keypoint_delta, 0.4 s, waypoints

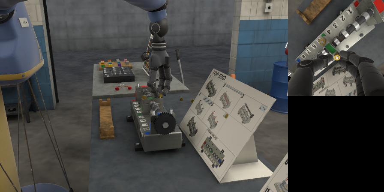R 59 330 1050, 1 100 0, 58 -1 81, 18, tips 0 -21 176, 15 19 178, -15 19 178. Base. Camera 513, -1 31 95, 100 2 0

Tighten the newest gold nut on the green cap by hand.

R502500500529499489471499511t500501500i500500500m500500500
